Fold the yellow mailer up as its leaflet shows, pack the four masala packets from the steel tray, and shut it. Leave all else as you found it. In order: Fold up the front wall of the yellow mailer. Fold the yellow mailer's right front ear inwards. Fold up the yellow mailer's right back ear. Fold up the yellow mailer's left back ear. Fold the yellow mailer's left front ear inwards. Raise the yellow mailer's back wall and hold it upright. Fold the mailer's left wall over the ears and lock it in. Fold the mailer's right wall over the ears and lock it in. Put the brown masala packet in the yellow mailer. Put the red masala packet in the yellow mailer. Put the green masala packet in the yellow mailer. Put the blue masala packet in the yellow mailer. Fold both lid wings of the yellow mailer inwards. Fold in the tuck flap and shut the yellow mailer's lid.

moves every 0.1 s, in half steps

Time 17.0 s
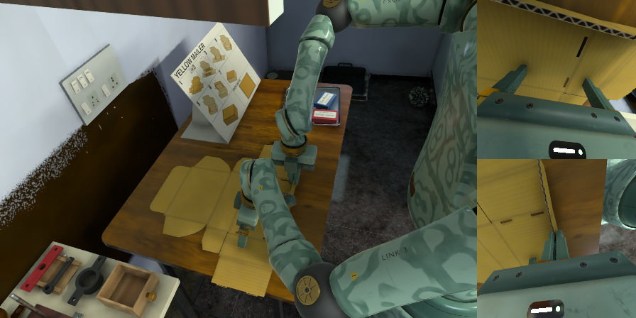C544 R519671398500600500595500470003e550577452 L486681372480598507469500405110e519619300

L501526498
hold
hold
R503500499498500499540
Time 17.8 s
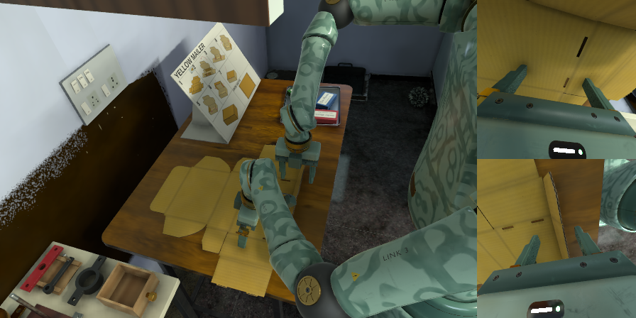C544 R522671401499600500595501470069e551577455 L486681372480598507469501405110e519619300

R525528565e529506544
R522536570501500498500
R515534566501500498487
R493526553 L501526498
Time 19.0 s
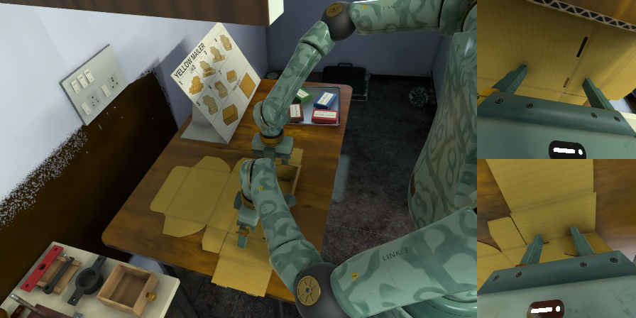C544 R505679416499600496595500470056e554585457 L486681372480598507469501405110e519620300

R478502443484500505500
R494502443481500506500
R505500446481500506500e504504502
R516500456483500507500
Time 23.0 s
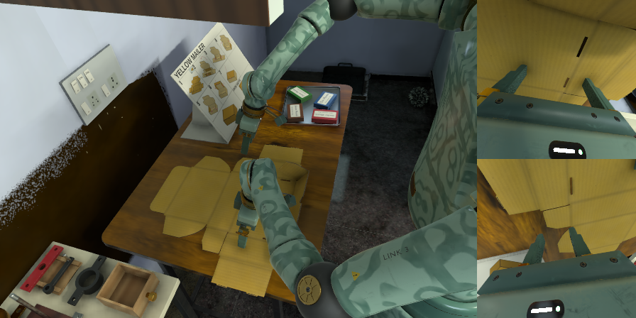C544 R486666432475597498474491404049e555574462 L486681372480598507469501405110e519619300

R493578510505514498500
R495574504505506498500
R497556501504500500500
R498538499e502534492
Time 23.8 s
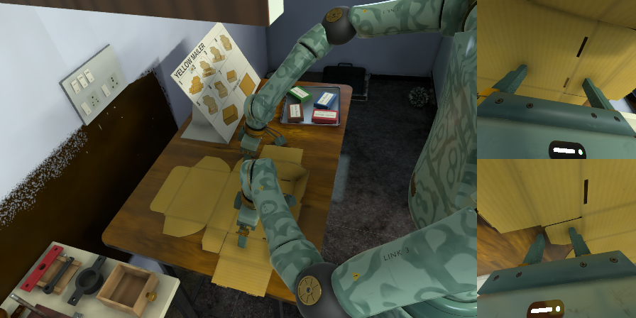C544 R485681433475597502470495405048e554587456 L486681372479598507469501405110e519620300

hold
R493504492493500501500
R489498486490500502500
R487496482492500503500
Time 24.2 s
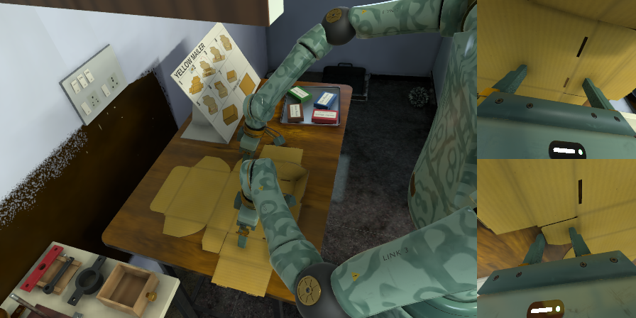C544 R484681431475597499470491405049e554588456 L486681372480598507469501405110e519620300

R491498486
hold
R495498488
R494494490
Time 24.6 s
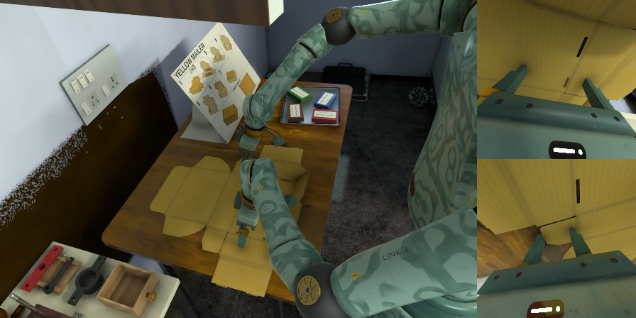C544 R484680431474597499470491405050e554588456 L486681372480598507469501405110e519620300

R495490488
R495484488
R494478486
R492470480495500502500
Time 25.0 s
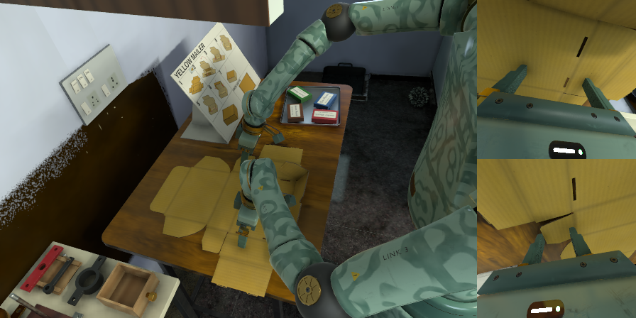C544 R484676430474597500470492405050e554585457 L486681372480598507469500405110e519620300

R489464474492500503500
R485460463487498502500
R484462453485498503500
R480470442482500504500
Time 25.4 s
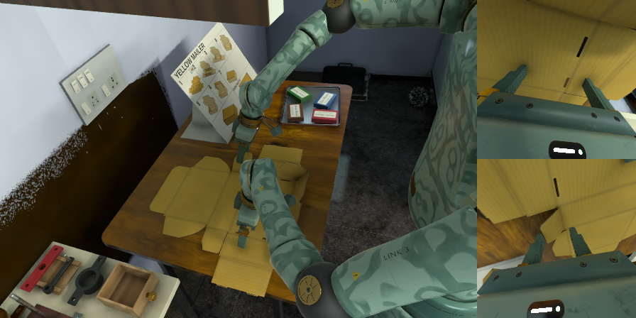C544 R482668426473596495470487406050e554581458 L486681372480598507469500405110e519620300

R479482437481500506500
R476500433479498505500e491510482
R477516436479498505500
R480532447480498503500
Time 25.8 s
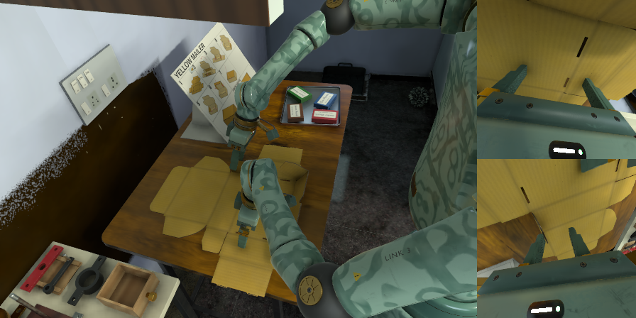C544 R478663412469594483471474408048e551580455 L486681372479598507469501405110e519620300

R484542458480498503500
R484534465479500505500
R489526469483500507500
R491528478488500505500
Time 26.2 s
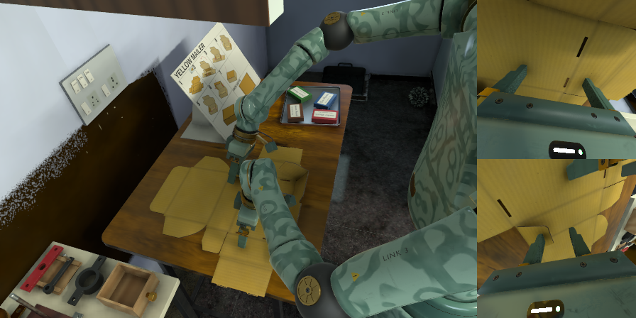C544 R476671405467590472472462412049e551589452 L486681372480598507469501405110e519620300

R492530485492500503500
R496526491493500501500
R496520495
R497512501
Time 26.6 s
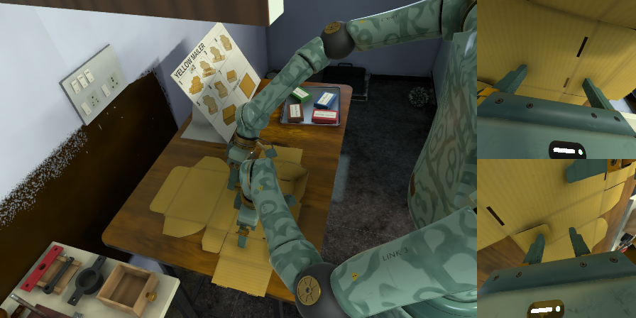C544 R475675403466589468472458413049e552594449 L486681372480598507469501405110e519620300

R497508501
hold
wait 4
R496504503
hold
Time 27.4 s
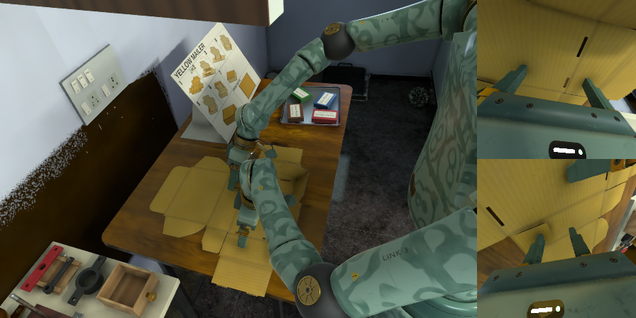C544 R475676403466589468472458413048e552594449 L486681372480598507469501405110e519620300

hold
R498480508508500497500
R502454514518500496500
R503438520526500493500
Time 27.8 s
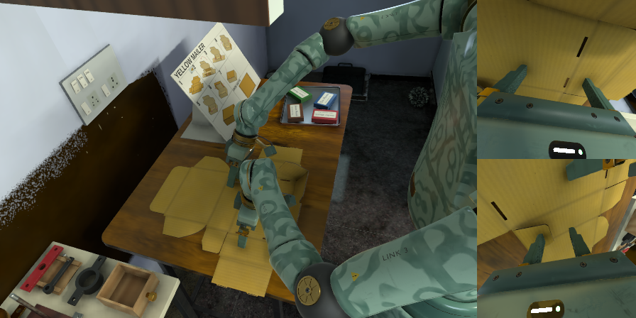C544 R475673404467590472472462412049e551590450 L486681372480598507469501405110e519620300

R511438522530500491521e481422497
R531454518531500489500
R557476512529500488540 L501522498
R581500504527500487532 L499498497498500499500
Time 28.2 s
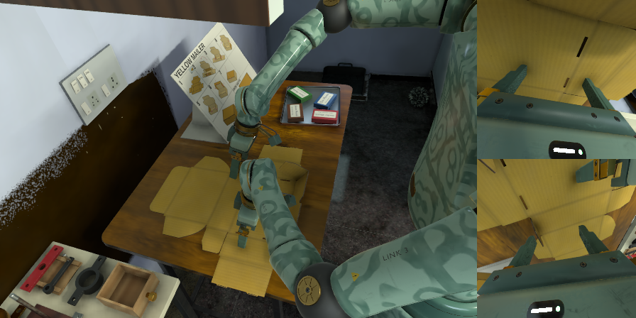C544 R482662408473596494470486406094e549575450 L486681372480598507469501405110e519620300

R589518499523500487516 L492474494500500500474
R571548498516500490500 L459466479504500500500
R547574497510500494500e498550490 L429474463509500500460
R522578498e501566489 L410490453511500501475
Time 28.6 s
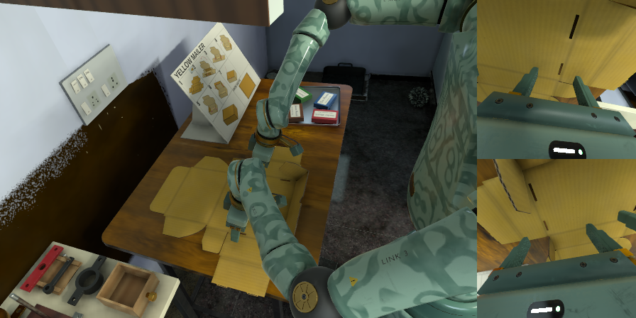C544 R497671409479598506469499405110e548576450 L478676368480598510469503405065e517617296

R507566499 L409500455511500501483
R503544499 L425510463505498503500
R503528499 L452524475498500504500
R500516500 L477526488
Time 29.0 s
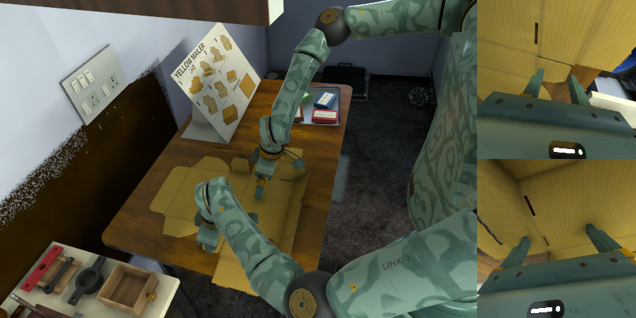C544 R497681408480598506469500405110e549584448 L462678360479597513469507405048e516614295

R502516501 L495522497499500502500
R502522501 L500518500
R502526501 L500518500
R502528501 L497512501
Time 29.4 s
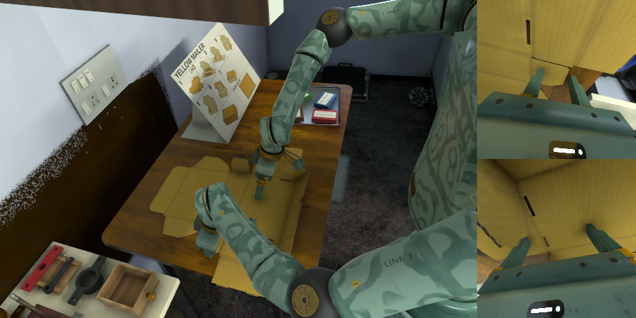C544 R497681408479598506469500405110e549585448 L462681360478597513469506405048e516615296

hold
hold
L500504509504500497500
L502498514509500496500
L503496520
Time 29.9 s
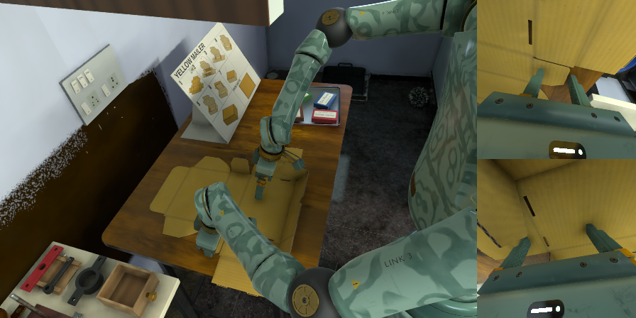C544 R497681408480598506469500405110e549585448 L462681361479597515469508405048e516615296

L502498517
L502498514
L502496514
L502494514
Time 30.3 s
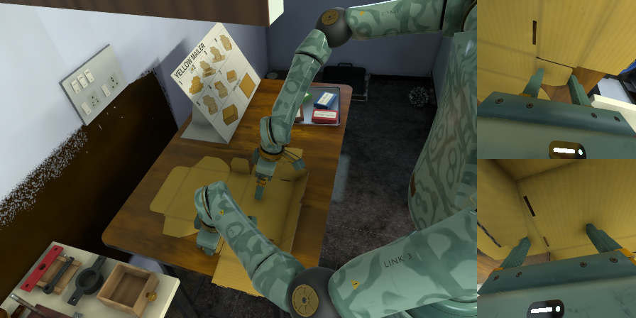C544 R497681408480598506469500405110e549585448 L462680361480597515470509405049e516615296

L502490514
L502484514
L502478517
L505470521505500498500
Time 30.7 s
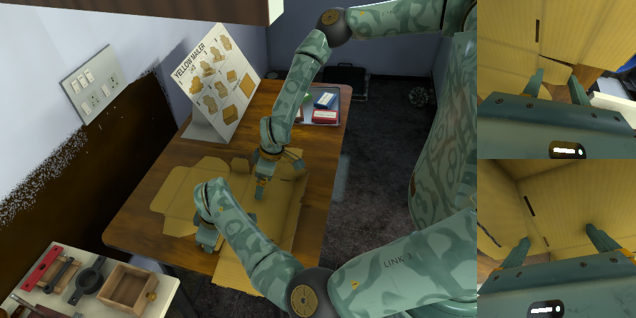C544 R497681408480598506469500405110e549585448 L462677362479597515470508405049e516614296

L506464528508500497500
R500528500501498498500 L511460540512500495500
L514460550514502494500
L519470559517502493500
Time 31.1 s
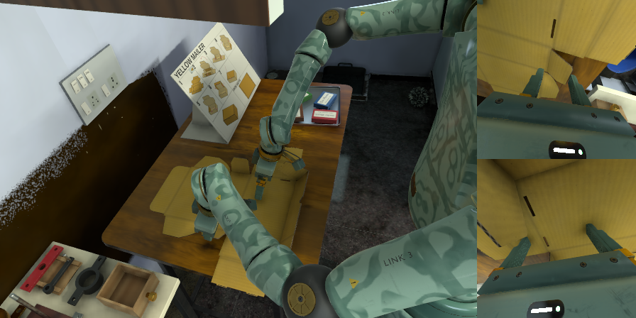C544 R497681408480598506469500405110e549585448 L464669365480596518470512405049e514612296

L519484564520500492500
L520502567520500492500
L519516564520502492500
L516532556518502491500
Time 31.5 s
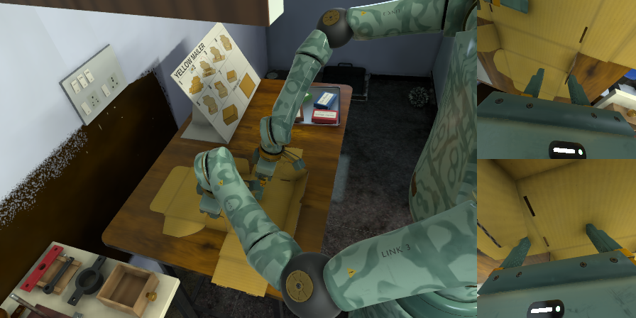C544 R497681408479598506469500405110e549585447 L468663379484594530470525408047e514612301

L511544544518500491500
L509534539520500492500
L508526531517500493500
L506528523512500495500
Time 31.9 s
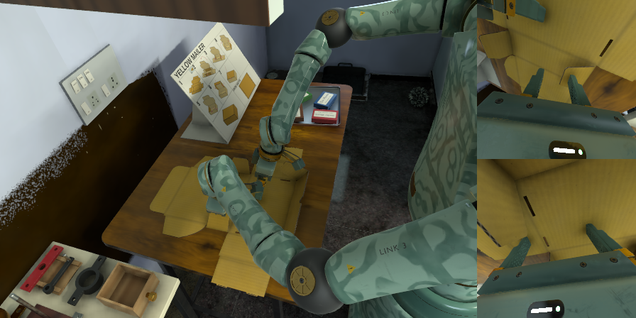C544 R497681408480598506469500405110e549585448 L471670387489590541472537412048e517616305

L502530517508500497500
L500526509505500498500
L499522506504500497500
hold
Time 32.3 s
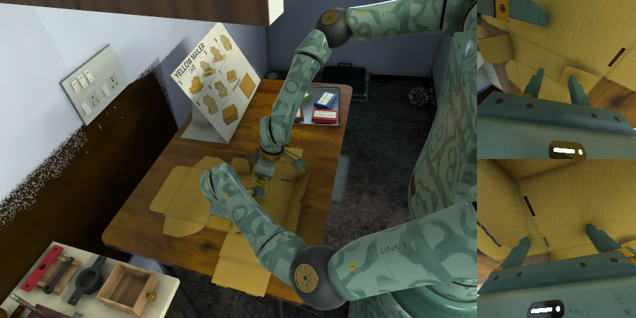C544 R497681408480598506469500405110e549585448 L471675389491589545472541413048e519619307

L497506501
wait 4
L496506500
hold
hold
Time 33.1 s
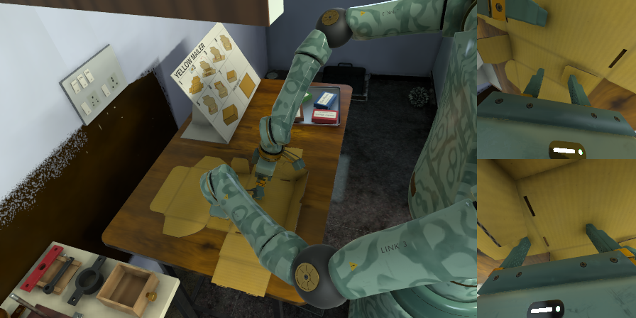C544 R497681408480598506469500405110e549585448 L471676389491589545472542413048e519619307

L492480494492500503500
L489454486483500507500e478472491
L489436478474500511500
L493438474469504511500
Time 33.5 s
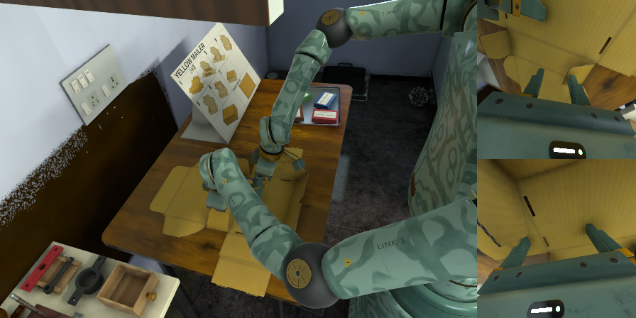C544 R497681408480598506469500405110e549585448 L470666386486593533470528409048e515614305

L501452471472514510500
L512470468478524507500
L521488468485532503500
L525498470490536502505
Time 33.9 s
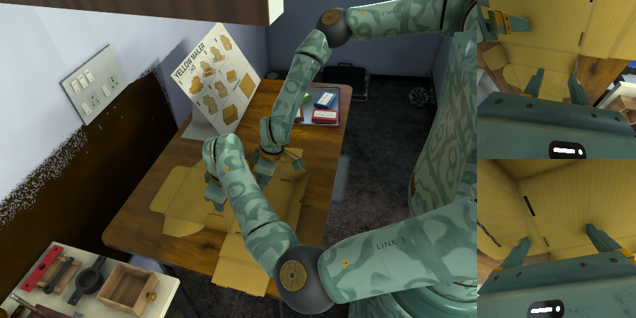C544 R497681408480598506469500405110e549585448 L473660380485596523456514411048e512610302

L525504473491538500500
L526504471491538500500
L525504473492536498500
L526504471492536498500
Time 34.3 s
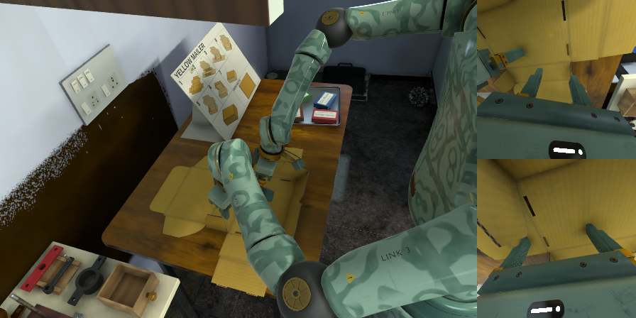C544 R497681408480598506469500405110e549585448 L480660373491597520431508428053e513610296

L524504472493536501500
L526504471493536501504
L528504472491538500500
L526504471491538500500
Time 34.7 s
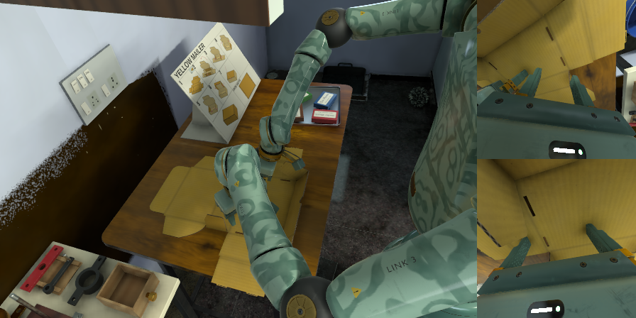C544 R497681408480598506469500405110e549585448 L486660367494598517414504449057e513609290

L525504473491536500500
L525504473491536500500
L526504471491536500500
L525504470491536500505
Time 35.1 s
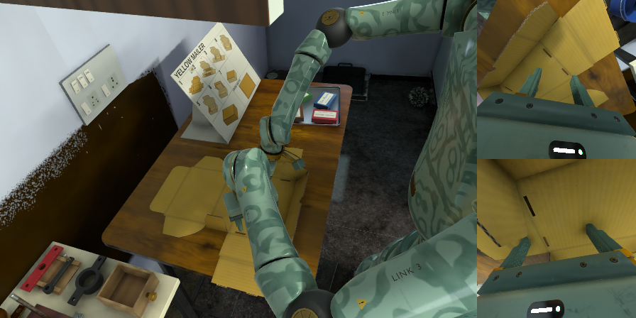C544 R497681408480598506469500405110e549585448 L492661360497599512404501473058e514609285

L525502473491536500500
L525502473492536498504
L526504471492538498500
L526504471493538501500
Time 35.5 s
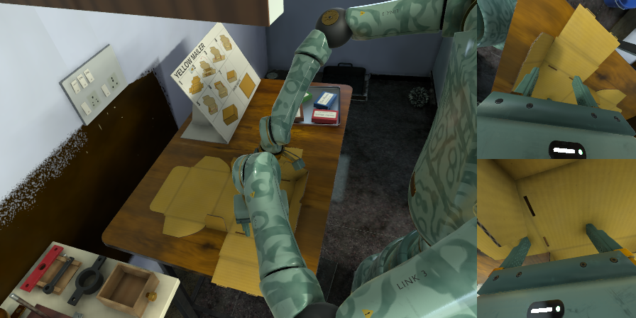C544 R497681408480598506469500405110e549585448 L498661354500600507400500500066e515608281

L525502473493536501500
L525506473491534500500
L523518474491534500500
L521536477493530501500
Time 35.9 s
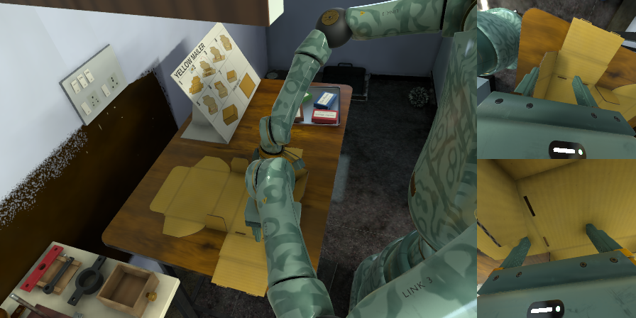C544 R497681408480598506469500405110e549585448 L503662349500600502403499523066e516608277

L512566486496518500500
L500586496498506499489
L477576506
L453548512500500500500
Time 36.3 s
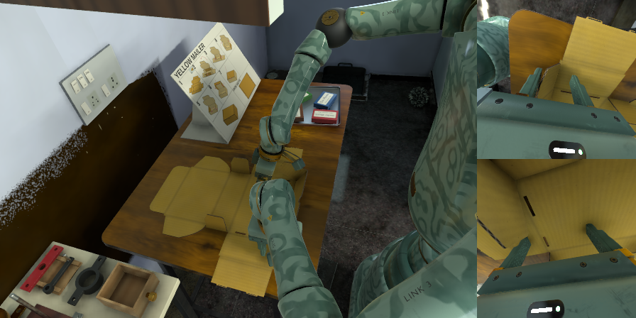C544 R497681408480598506469500405110e549585448 L502678348500600500405500531055e520614277

L440522516
L436508519
L441500530
L451500542
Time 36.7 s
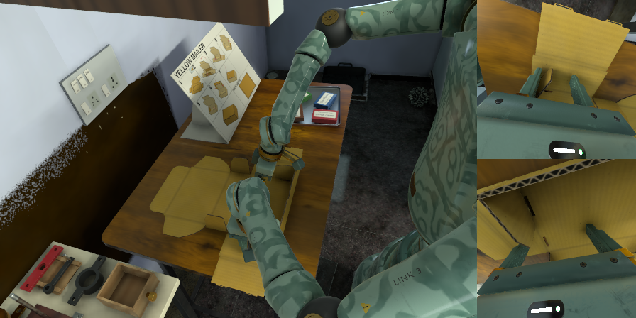C544 R497681408480598506469500405110e549585448 L492679352500600500405500531055e518615285

L465500554504500500500
L479502561508500497500
L499502563513500496500
L514502559516500495500
